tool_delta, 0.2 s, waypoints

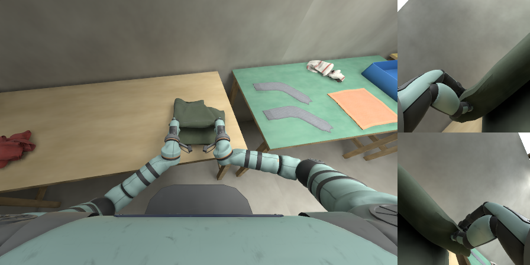R 93 557 402, 1 69 73, 2 -73 69, 2, tips 18 26 105, 19 42 105, 4 39 105. L -111 556 399, -4 69 73, 3 73 -69, 2, tips 9 -26 104, 18 -40 105, 3 -42 107. Base. Head 0 56. Camera 656, 0 85 52, 100 0 0

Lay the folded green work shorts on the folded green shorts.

R500489499501500500498t499537480i495475485m501491494 L500511499499500500498t509462480i496523486m501515491 B500500500 E501500
